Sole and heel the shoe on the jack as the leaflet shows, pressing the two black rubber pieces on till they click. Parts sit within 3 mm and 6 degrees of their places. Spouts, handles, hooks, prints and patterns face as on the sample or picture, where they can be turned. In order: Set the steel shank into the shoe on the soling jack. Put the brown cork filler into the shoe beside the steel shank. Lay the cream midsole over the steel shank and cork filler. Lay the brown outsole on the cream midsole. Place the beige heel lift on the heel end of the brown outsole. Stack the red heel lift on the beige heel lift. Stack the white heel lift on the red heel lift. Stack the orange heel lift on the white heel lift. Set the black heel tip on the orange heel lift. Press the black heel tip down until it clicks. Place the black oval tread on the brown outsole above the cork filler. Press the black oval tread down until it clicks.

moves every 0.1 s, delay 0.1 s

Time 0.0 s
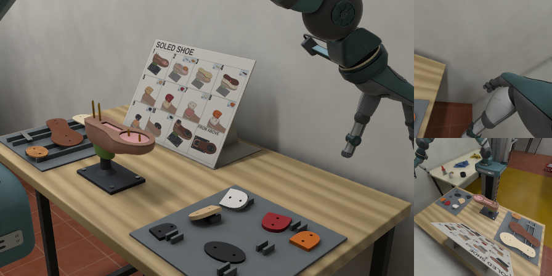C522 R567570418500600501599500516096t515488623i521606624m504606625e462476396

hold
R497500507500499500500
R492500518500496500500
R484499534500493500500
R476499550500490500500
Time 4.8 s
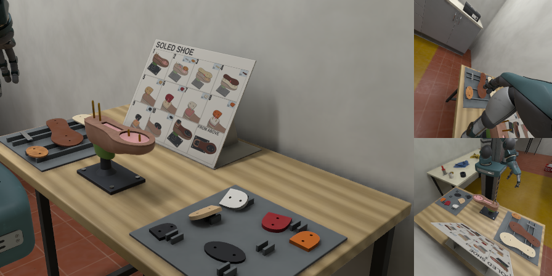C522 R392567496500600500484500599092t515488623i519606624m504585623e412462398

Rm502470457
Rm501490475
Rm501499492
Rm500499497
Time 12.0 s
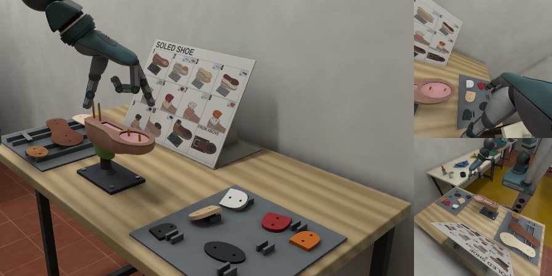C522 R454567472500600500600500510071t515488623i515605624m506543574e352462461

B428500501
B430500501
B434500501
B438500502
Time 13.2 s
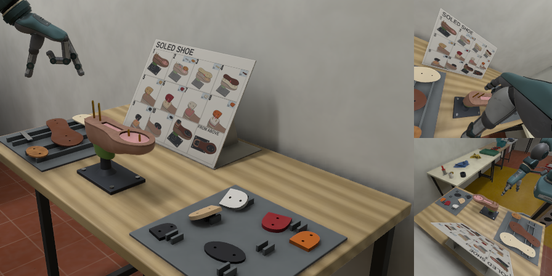C522 R410567525500600500599500511071t515488623i515605624m506543574e311462511

B487500500
hold
hold
hold
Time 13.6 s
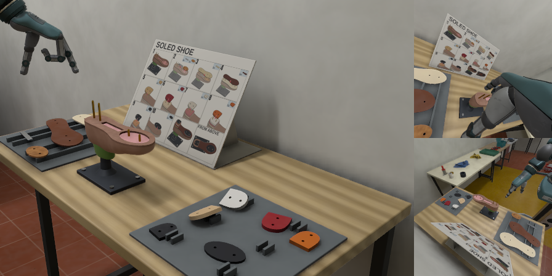C522 R407567528500600500599500511071t515488623i515605624m506543574e308462513

B500500500
hold
hold
hold
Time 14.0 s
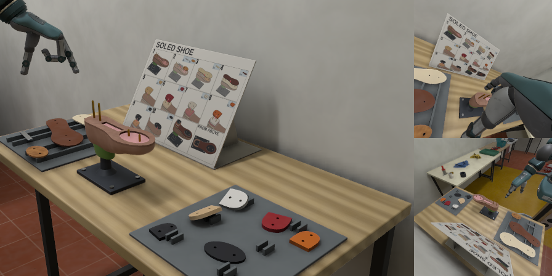C522 R407567528500600500599500511071t515488623i515605624m506543574e308462513

hold
hold
hold
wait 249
B506500496
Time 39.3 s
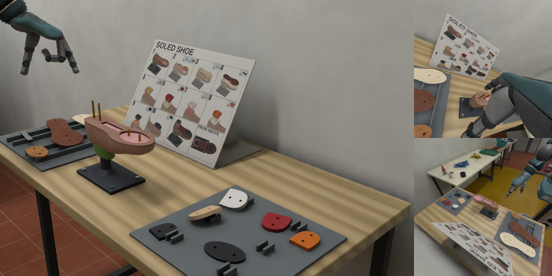C522 R407567528500600500599500511071t515488623i515605624m506543574e308462513

B518500489
B535499479
R502501497 B548499471
B558498466
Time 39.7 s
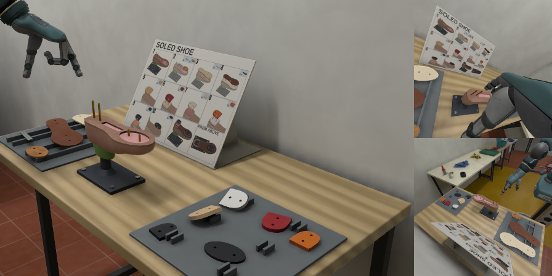C522 R415567513500600500600500506071t515488623i515605624m506543574e315462503

R500500499 B561498464
B560498464
B554498468
B544499474
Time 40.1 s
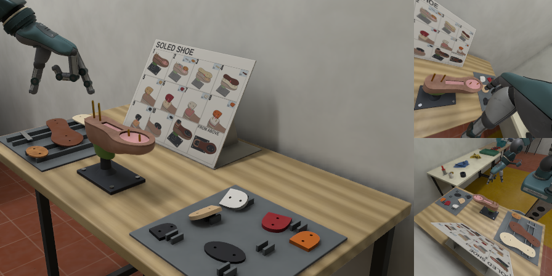C522 R428567480500600500600500496071t515488623i515605624m506543574e328462481

B531499483
R499499502 B514500493
B503500506
B499500524
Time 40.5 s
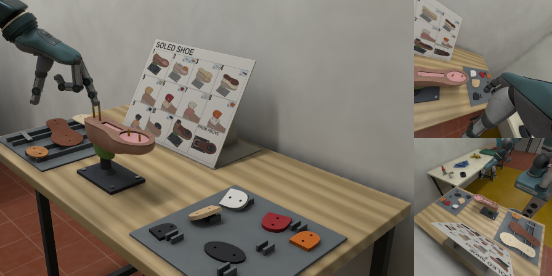C522 R432567471500600500600500493071t515488623i515605624m506543574e332462474

R499500501 B500500542
R501501499 B501500557
B501500566
B502500571
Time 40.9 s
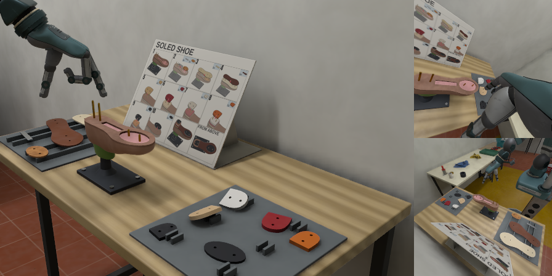C522 R433567488500600500600500508071t515488623i515605624m506543574e334462476

B501500569
R500500500 B501500561
B501500547
B501500531
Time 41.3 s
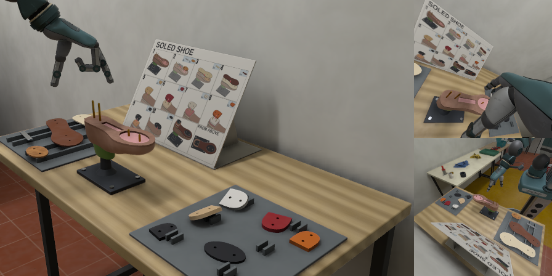C522 R431567509500600500597500525071t515488623i515605624m506543574e336462480

R500500499 B499500513
R500500498 B491500497
B477500485
B461501476
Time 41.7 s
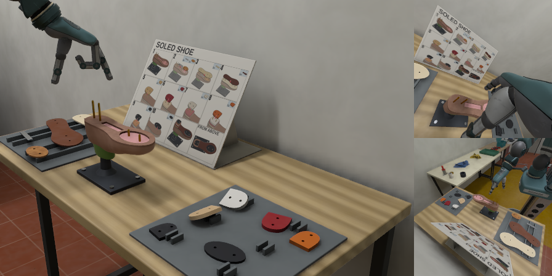C522 R429567512500600500597500526071t515488623i515605624m506543574e333462482

B449501469
B441502465
B438502464
B440502465
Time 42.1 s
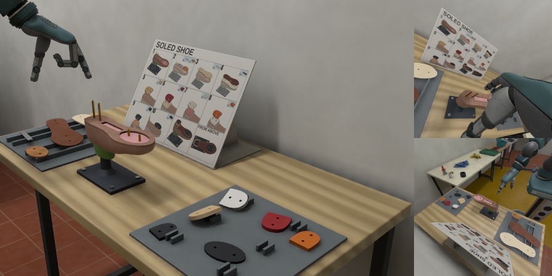C522 R413567516500600500599500517071t515488623i515605624m506543574e316462496

B447501470
R501500499 B458501476
B471501484
R501500499 B487500492
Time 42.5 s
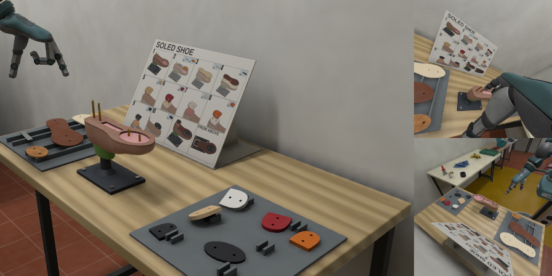C522 R401567521500600500600500510071t515488623i515605624m506543574e303462508

hold
hold
hold
hold
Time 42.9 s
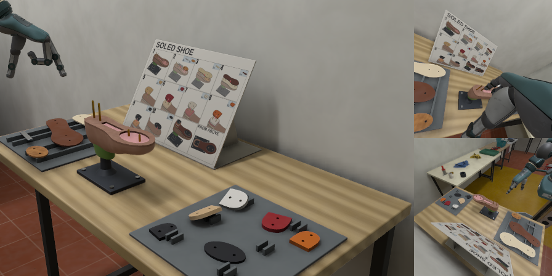C522 R401567521500600500600500509071t515488623i515605624m506543574e302462508

hold
hold
hold
hold
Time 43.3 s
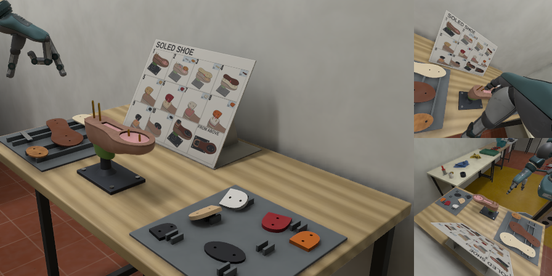C522 R401567522500600500600500509071t515488623i515605624m506543574e302462508

hold
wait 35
R497506507500498500500t500510502i500484502
R494514517500495500500t500512502i500483502
R489524529500492500500t500513501i500485501
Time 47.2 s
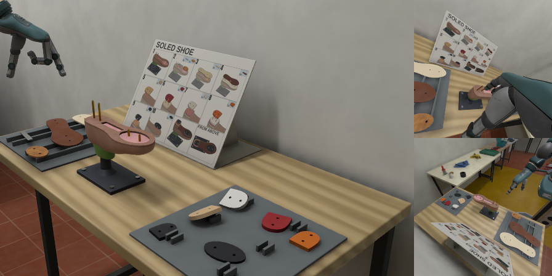C522 R400568523500600500599500511062t515493624i515597625m506543574e304462509

R485531538500490500500t500510500i500489500
R481535542500489500500t500509500i500490500
R479536543500488500500t500510500i500489500
R477537542500488500500t500510500i500489500
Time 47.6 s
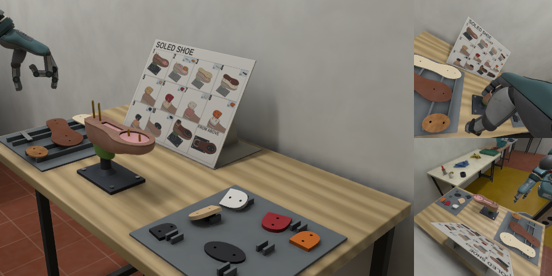C522 R394581538500600500597500525041t515506625i515581626m506543574e311463513

R475537542501488500500t500509500i500488500
R473537541501488500500t500509500i500494500
R472536539501488500500t500509500i500493500
R470537537500488500500t500510499
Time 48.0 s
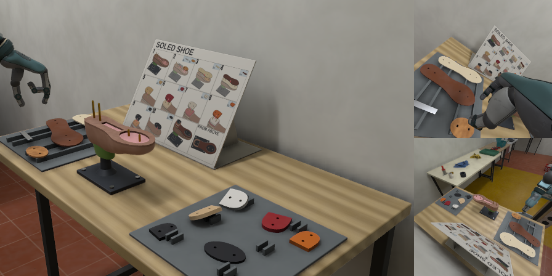C522 R385596553500600500591500542024t515517625i515570626m506543574e321467521

R469537536500488500500t500503499i500493499
R471535531501489500500t501516496i502482494m500500498
R475532525501491500500t500504500i500500499m500501500
R483524517501494500500i499505501
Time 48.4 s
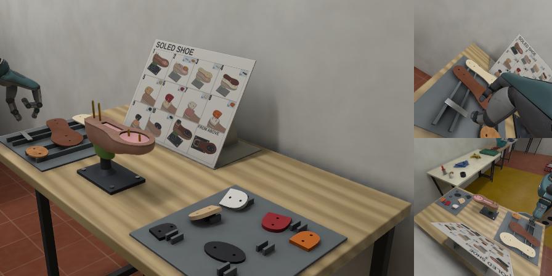C522 R373610566500600500583500556005t516529623i516556623m506543573e330475533

R491516509t500504499i500499500m500501500
R496507504t500498500i500503501m500500501
Rt500498501i500503501
hold
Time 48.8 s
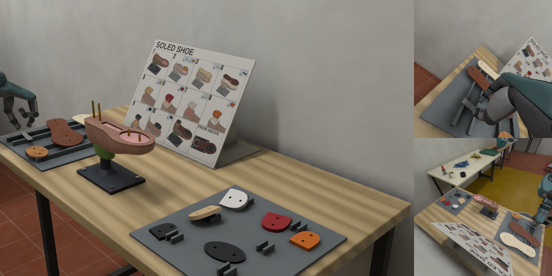C522 R370616569500600501581499559007t516530623i516561624m506544574e333478537

R500500500
R500501500
R500504500
R501508500499499500500
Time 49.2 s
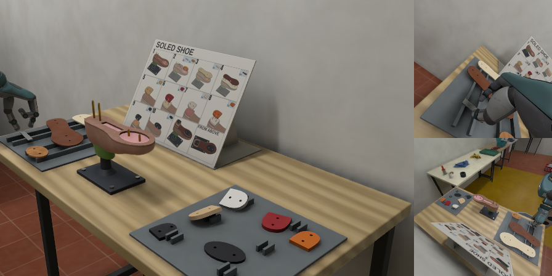C522 R370617569500600501581499559012t515527625i516565625m506544574e334478538

R501513500
R501515500
R500512500
R500508500
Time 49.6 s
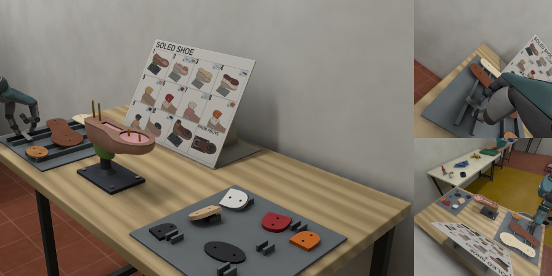C522 R370622569500600500580500559012t515527625i516565625m506544574e338483541

hold
R500501500
hold
Rt500507500i500495500
hold
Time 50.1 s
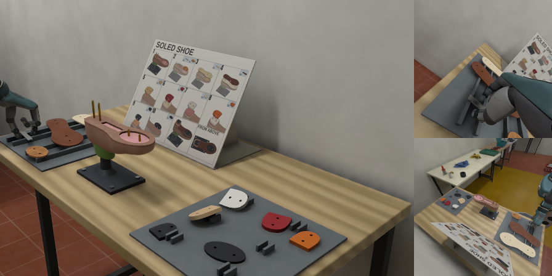C522 R370623569500600500580500559012t515528625i516565626m506544574e339483541

Ri500494500
Rt500506500i501494500
Rt500501499i500498499
Rt500506498i501495498m500500499
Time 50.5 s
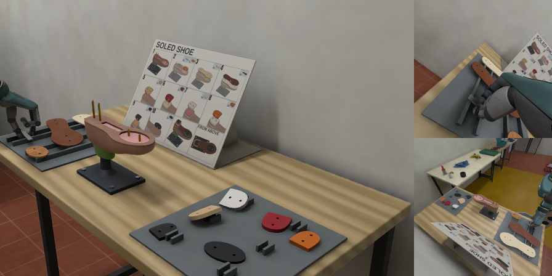C522 R370623569500600500580500559003t515534625i516559626m506544574e339483541

Rt501511496i502490496m500500497
Rt501514495i502488495
Rm500500497
Ri501488496m500500497
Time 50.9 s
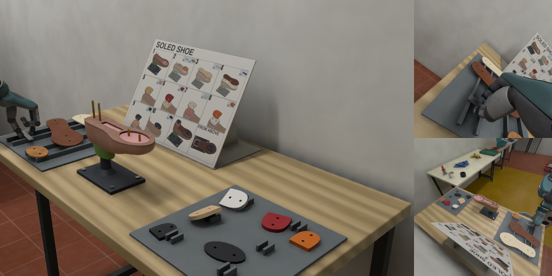C522 R370623569500600500580500559001t515535624i516559625m506544572e339483541

Rm500500497
Rt501512496m500500497
hold
R500499500m500500497
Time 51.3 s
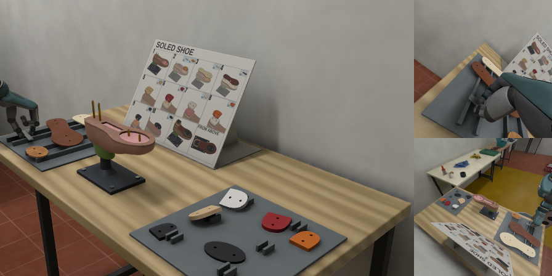C522 R370623569500600500580500559001t515536624i516559625m506544568e339483541

R500496500
R500493499
R500489499m500500497
R500488500
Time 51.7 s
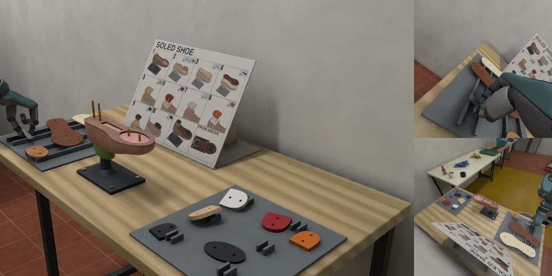C522 R370621569500600500580500559001t515536624i516559625m507544566e337481540

R500490500
R505488498499500499500
R514481495498499498500
R523473491497499497500
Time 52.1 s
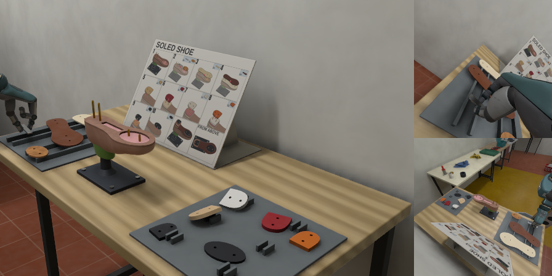C522 R372616569501600499580500560001t515536624i516559625m507544564e333477536

R530465487495499496500
R534461484494498495500
R536459481494498494500
R535460479494498495500
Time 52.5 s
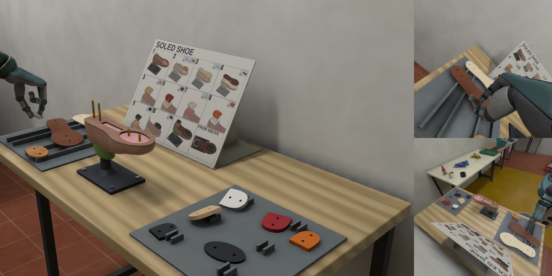C522 R384602563507599492579499561001t515536624i516559625m507544564e325470526

R535460477493499495500
R535460475493499495500
R535460474493499495500
R531463474493499496500
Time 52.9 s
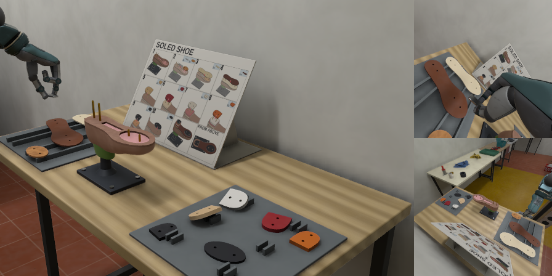C522 R398586554514598484578499563001t515536624i516559625m507544564e318466518

R526468476494499496500
R518477482496499497500
R509489490
hold
